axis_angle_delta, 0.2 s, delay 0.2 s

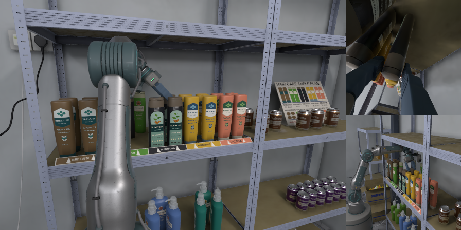R 553 -255 1210, 0 -68 -73, 100 1 -2, 46. Base. Camera -294 -22 1333, 93 -28 -22, -29 -96 1

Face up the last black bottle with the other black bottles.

position: 0.0 0.2 0.0
base: 0.0 0.0 0.0
